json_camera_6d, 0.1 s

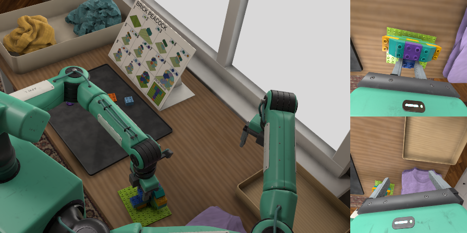R 257 110 1236, -10 68 72, 81 48 -34, 110. L -105 249 1337, -10 68 73, 49 67 -56, 31. Camera 1225, 10 -68 -73
{"right": {"position": [0.257, 0.110, 1.236], "rotation": [0.581, -0.549, 0.601, 0.808, 0.481, -0.341], "gripper": 0.110}, "left": {"position": [-0.105, 0.249, 1.337], "rotation": [0.867, -0.303, 0.396, 0.489, 0.670, -0.559], "gripper": 0.031}}

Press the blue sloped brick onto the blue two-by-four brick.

{"right": {"position": [0.258, 0.110, 1.236], "rotation": [0.581, -0.549, 0.601, 0.808, 0.481, -0.341], "gripper": 0.110}, "left": {"position": [-0.105, 0.249, 1.337], "rotation": [0.868, -0.302, 0.395, 0.488, 0.671, -0.559], "gripper": 0.000}}
